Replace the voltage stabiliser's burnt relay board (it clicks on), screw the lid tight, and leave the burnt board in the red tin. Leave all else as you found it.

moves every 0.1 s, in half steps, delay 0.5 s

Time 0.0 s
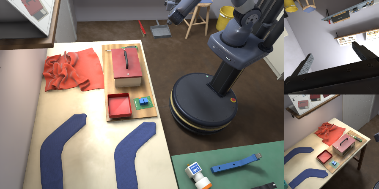C553 R565644547516512598401500516110e598564495

hold
B503501500
B512503500
R499500498 B524507500
B535510500
B543513500
B551515500
B557516500
B560517500
B561518500
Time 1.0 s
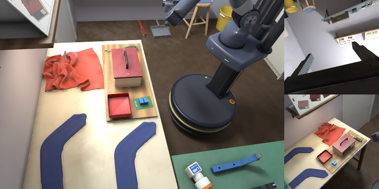C553 R559644539516512598401500516110e591564487

B559517500
B555516500
B550514500
B541512500
B531509500
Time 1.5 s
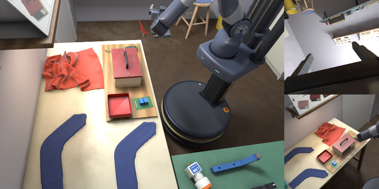C553 R537644515516512598401500516110e570564462

B520506500
B509503500
hold
hold
hold
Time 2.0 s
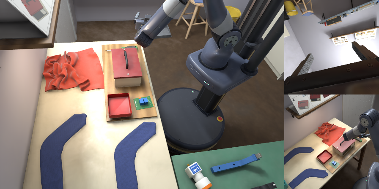C553 R520644495516511598401500516110e553564443

hold
hold
R505508501493512507460
R508516502486524516460
R508518502483530518460
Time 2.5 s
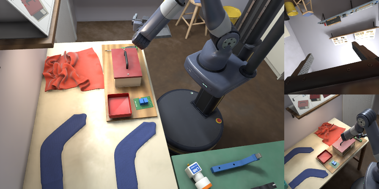C553 R519644493516512598401500516110e552564441

R510518501481530519460
R510518501479532520462
R512520500478536521500
R511524498476540522500
R511526498474544523500
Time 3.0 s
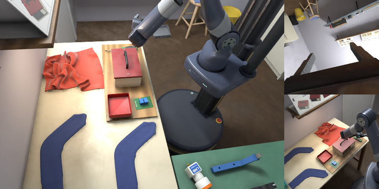C553 R520647493528522593405493530090e551565443

R510528496471546522500
R509526495471546522500
R509526495473546521500
R507524493474546518500
R506524491473546517500
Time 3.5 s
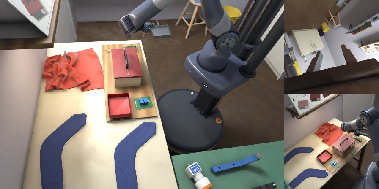C553 R523653493551548571424486564052e551564450

R505522492473548517500
R505522492473548517500
R502522492473548514500
R501520490472548512500
R501520490472548512500
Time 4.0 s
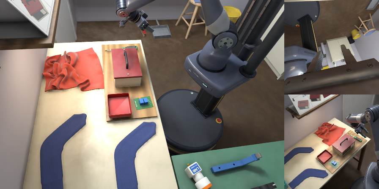C553 R524660491562573529461496592052e552565461

R500518493471548511500
R498516492470550509500
R498514492472550508500
R498514492471548506500
R496514493470550504500
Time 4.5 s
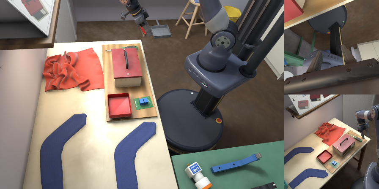C553 R524666489554582481505519598052e554566473

R495514496470550504500
R495512496469550503500
R495510496468548501500
R493510497468550501500
R492510498467550499500
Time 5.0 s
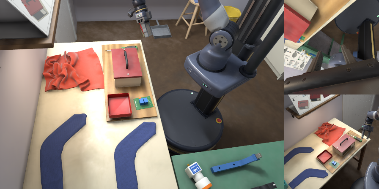C553 R523670488529573438545546576052e556571487

R493510500466550498500
R492510502465550496500
R493508504466550495500
R493508504465550493500
R491510505463550492500
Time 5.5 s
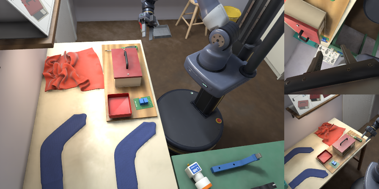C553 R521674487492549413571564530052e560578501

R492512510463550492500
R493512511463550490500
R495514510462552488500
R496516512461552486500
R495518515463552485500
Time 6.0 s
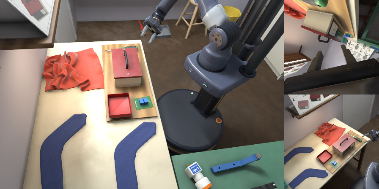C553 R519677489452520415575560472052e565587513

R495520515465550484500
R498520515466548483500
R499518514472540484500
R500518512477534486500
R501518509483530487500
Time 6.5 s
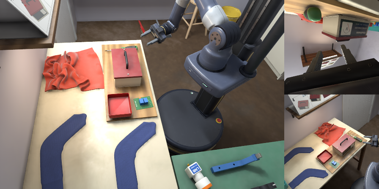C553 R518681493417501444553533422052e568596521

R501516509485526488500
R500510504490516492500
R500502500
hold
hold
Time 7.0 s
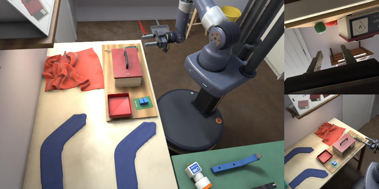C553 R517687497403504478522504403052e567602523

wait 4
R501498497
hold
hold
hold
R484516500503500501500
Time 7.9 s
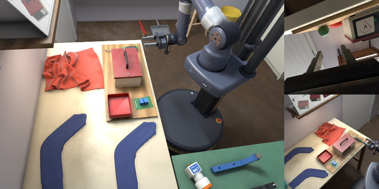C553 R517688498401506484516500401052e566602522

R466532502
R456542501501502502500
R454544502503502501500
R456540501503502501500
R460534499
R465524496
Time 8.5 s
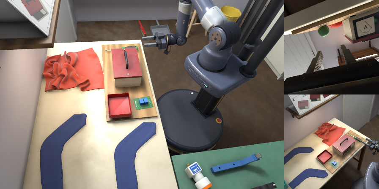C553 R515690498401506484516501401052e562605521

R470514497
R485506498
R496500498
hold
R500500500501500502460
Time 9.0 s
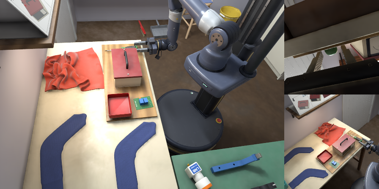C553 R503701498401505486515502401052e551615516

R500500500501500502460
R502498499500500500460
R502498499500500500460
hold
hold
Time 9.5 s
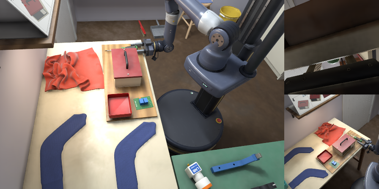C553 R500702498401505486514502401052e549616515

hold
hold
R500472500
R501444497498500497500
R499422491483494487500
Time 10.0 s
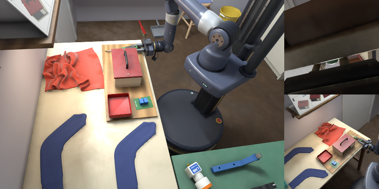C553 R500702498401505486515502401032e549616515

R499412487467490476500
R500406481459488467500
R501404478456490459500
R502402476461496456500
R500404469471498457500
R499410456478496460500
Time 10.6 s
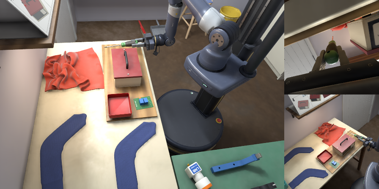C553 R499686496403513481518488402032e554595510

R499416444481492462500
R500426427489484467500
R500438416495474468500
R500452408503466470500
R504464406508460471500
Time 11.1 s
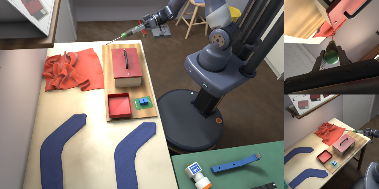C553 R499660488415542467510452413032e573559484

R505472408513458471500
R504478411517456471500
R505480417524458474500
R505480420531462474500
R504480422535468476500
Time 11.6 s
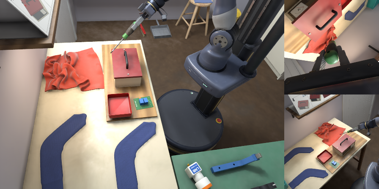C553 R499645465442564450515448416032e584548464

R501478425540470480500
R500478427544474485500
R498480431548480490500
R498490447544486492500
R498502466538492493500
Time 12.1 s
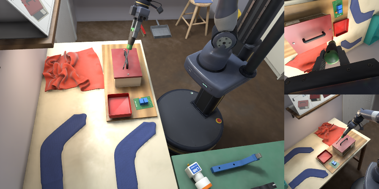C553 R500639442480587455535464414032e584547454

R500514484527498495500
R501518497518500496500
R503512505510500496500
hold
hold
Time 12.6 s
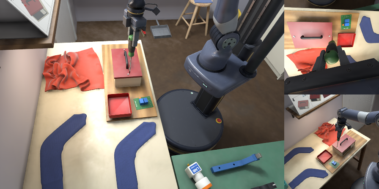C553 R500636425496600493547496412032e580548443

hold
hold
hold
R501500502
hold
R501500502
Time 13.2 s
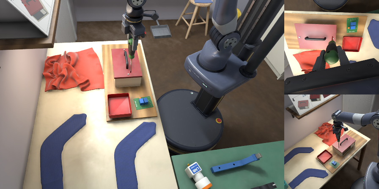C553 R500639425498600502547503412032e578549441

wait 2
R492496498
R481494495497500499500
R485498495
R496504500
R500508500
R501508502
R501508502
R501508502500494500500
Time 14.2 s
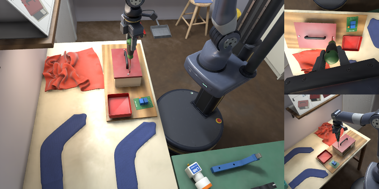C553 R497638424498600501547501412032e575550441

R501508502502454499500
R500508500502410499500
R497510499502390499500
R497508499503386498500
R499510498503386498500
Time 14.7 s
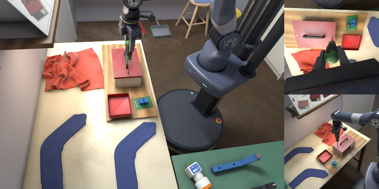C553 R497640424497600500547501412032e575550441

R499510498502384499500
R501508497502386499500
R501508497502386499500
R501508497502384499500
R502508496502386499500
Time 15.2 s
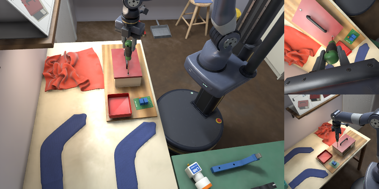C553 R496640424497600500598503480032e574551441

R503508498502386499500
R503506498502386499500
R504508500502386499500
R504508500502384499500
R505506501502386499500
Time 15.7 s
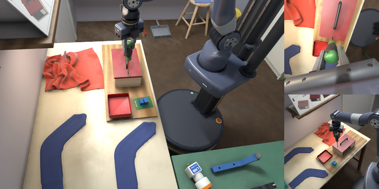C553 R496640423497600500563502577032e574551440

R505508501502386499500
R505508501502384499500
R505508504502386499500
R505508504502386499500
R503508505502388499500
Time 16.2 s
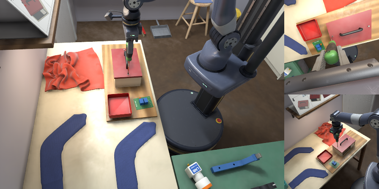C553 R497640422497600500462499593032e575551440

R503508505502386499500
R501508506502392499500
R502508503502434499500
R501508502502476499500
hold
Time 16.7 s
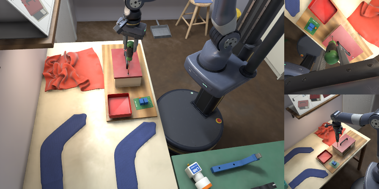C553 R498640423497600500401497510032e575550441

hold
R501498502
R501490502499508498500
R502490499500548500500
R501494497498590501500
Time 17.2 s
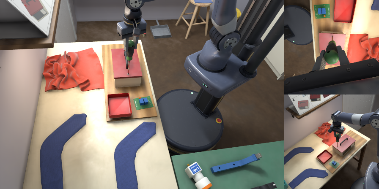C553 R498640423497600500413498450032e575550441

R500498496498608501500
R499498498498612501500
R496498498498614501500
R497498499498614501500
R497498499498614501500
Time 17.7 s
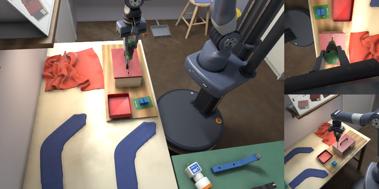C553 R498639423498600500404498473032e576550441

R497498499498612501500
R497500502498612501500
R497500502498614501500
R497498502498612501500
R498498504498614501500
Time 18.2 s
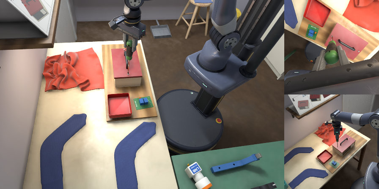C553 R497639422497600500431498572032e575550441

R499500505498614501500
R499500505498612501500
R500498504498614501500
R503498505498612501500
R503498505498614501500
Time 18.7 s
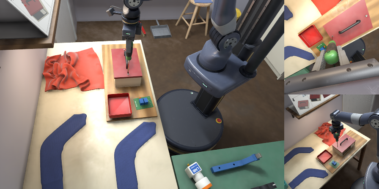C553 R496639422497600500530501595032e575550440

R502498503498612501500
R502500503498614501500
R505500504500614500500
R505502504500614500500
R505502501498604501500
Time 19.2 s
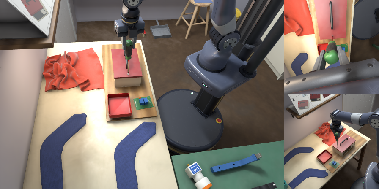C553 R496639424497600500598503518032e575550441

R504506502498566501500
R501506502500516500500
R500506500502456499500
R498504501502410499500
R497502499502390499500
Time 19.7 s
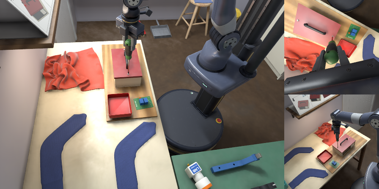C553 R497639424498600501563502422032e575550441

R499502498502386499500
R499502498502386499500
R499502498502386499500
R501504497502386499500
R501502497502384499500
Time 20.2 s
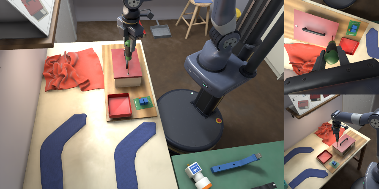C553 R496640424497600500581502442032e574551441

R501502497502384499500
R502504496502384499500
R503504498502384499500
R503502498502384499500
R504504500502386499500
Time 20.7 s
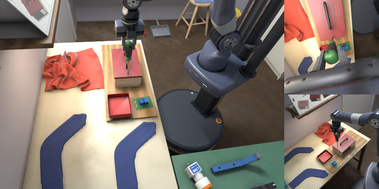C553 R496640423497600500590503543032e574551441

R504504500502386499500
R505504501502386499500
R505504501502386499500
R505504501502386499500
R504504502502386499500
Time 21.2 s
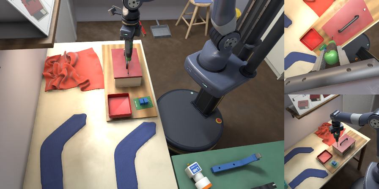C553 R496640422497600500504500600032e574551440

R505504504502386499500
R503504505502386499500
R503504505502386499500
R501504506502394499500
R502504503500434500500
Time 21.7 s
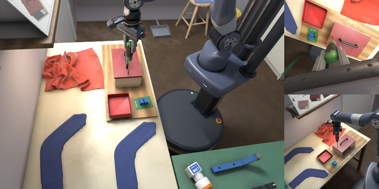C553 R497640422498600500414498550032e575550440

R501504502500476500500
hold
hold
R501496502
R501490502500508500500
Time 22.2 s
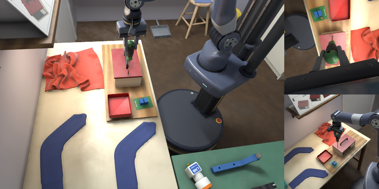C553 R498640423498600500411498454032e575550441

R500490500500548500500
R501494497498590501500
R500498496498608501500
R498498497498612501500
R498498497498614501500
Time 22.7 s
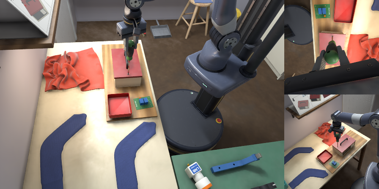C553 R498640423498600500413498451032e576550441

R499498498498614501500
R497500499498612501500
R496500500498612501500
R497498502498612501500
R498498504498612501500
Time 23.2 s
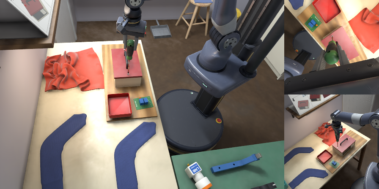C553 R497639422497600500407498536032e576550441

R498498504498614501500
R498498504498614501500
R498500504498612501500
R499500505498614501500
R500498504498614501500
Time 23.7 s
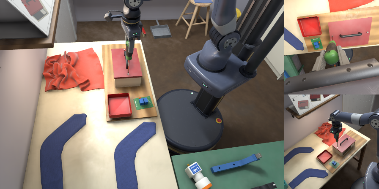C553 R497639422497600500487500599032e575550441

R503498505498614501500
R503498505498614501500
R503498505498614501500
R502500503498614501500
R504502502498614501500
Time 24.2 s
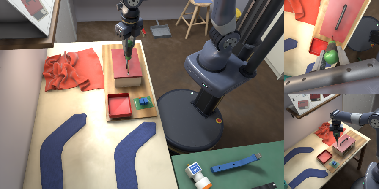C553 R496639423497600500582502558032e574551441

R505502504500612500500
R505502501500604500500
R503504501498564501500
R501506502500516500500
R498506501500456500500
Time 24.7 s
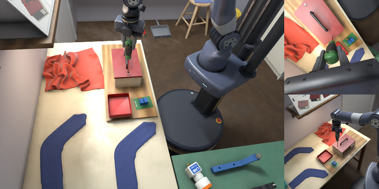C553 R496639424497600500589502455032e575550441

R498506501502408499500
R499502498502390499500
R499504498502388499500
R499504498502384499500
R499504498502384499500
